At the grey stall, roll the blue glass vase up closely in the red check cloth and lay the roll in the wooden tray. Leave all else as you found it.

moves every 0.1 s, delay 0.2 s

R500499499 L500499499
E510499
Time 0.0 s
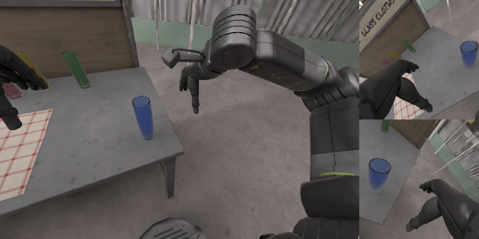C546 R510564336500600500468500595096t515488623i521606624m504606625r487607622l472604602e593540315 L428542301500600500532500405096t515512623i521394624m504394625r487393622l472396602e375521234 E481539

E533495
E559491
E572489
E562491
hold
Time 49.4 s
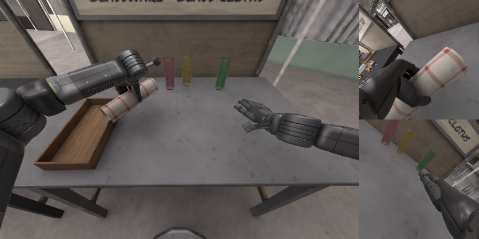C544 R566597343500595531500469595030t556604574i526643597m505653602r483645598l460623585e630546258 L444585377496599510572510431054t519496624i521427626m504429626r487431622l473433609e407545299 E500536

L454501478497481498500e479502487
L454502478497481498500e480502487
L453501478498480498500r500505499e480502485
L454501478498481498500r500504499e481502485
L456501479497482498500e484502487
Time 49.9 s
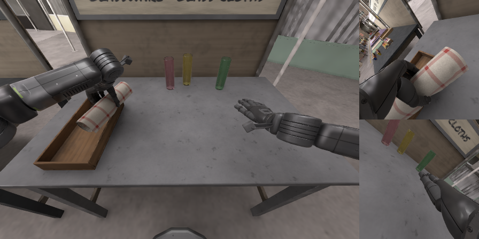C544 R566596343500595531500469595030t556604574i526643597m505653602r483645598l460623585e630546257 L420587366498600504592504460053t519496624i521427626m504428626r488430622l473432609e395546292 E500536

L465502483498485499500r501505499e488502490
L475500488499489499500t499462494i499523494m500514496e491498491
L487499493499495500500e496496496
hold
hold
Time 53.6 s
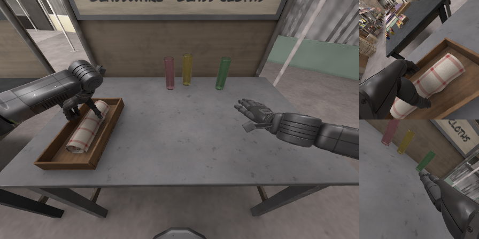C544 R566596343500595531500469595030t556604574i526643597m505653602r483645598l460623585e630546258 L401594356500600501599500489087t515504625i521402625m504402625r487401622l472403606e386549284 E500536

L525459482504516504500e495462486
L522467484503514503500e498470487
L515477488502510502500e500479492
L508488494e500488495
hold
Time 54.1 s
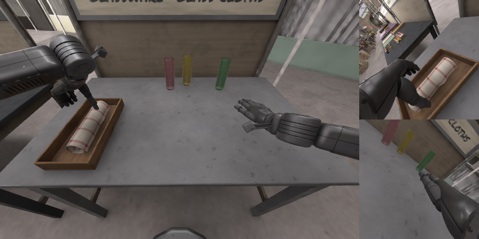C544 R566597343500595531500469595030t556604574i526643597m505653602r483645598l460623585e630546258 L411573349495600507594507467087t515504625i521402625m504402625r487401622l472403606e384531279 E500536

L500499499
hold
hold
hold
hold
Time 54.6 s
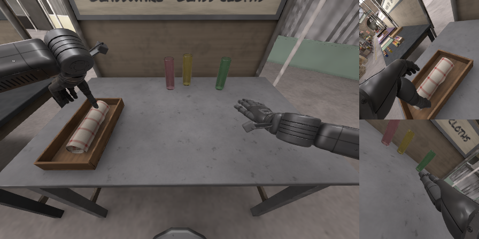C544 R566597343500595531500469595030t556604574i526643597m505653602r483645598l460623585e630546258 L413570348495600508592508463087t515504625i521402625m504402625r487401622l472403606e384528277 E500536

hold
hold
hold
hold
hold
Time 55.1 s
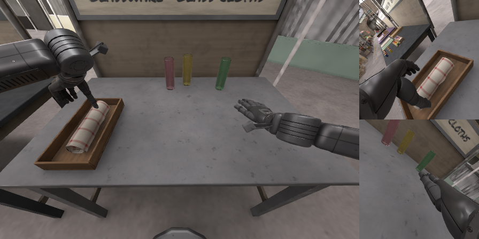C544 R566597343500595531500469595030t556604574i526643597m505653602r483645598l460623585e630546258 L413570348495600508593508463087t515504625i521402625m504402625r487401622l472403606e384528277 E500536

hold
hold
hold
hold
hold
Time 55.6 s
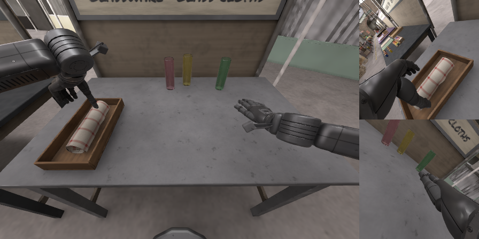C544 R566597343500595531500469595030t556604574i526643597m505653602r483645598l460623585e630546258 L413570348495600508593508463087t515504625i521402625m504402625r487401622l472403606e384528277 E500536

done
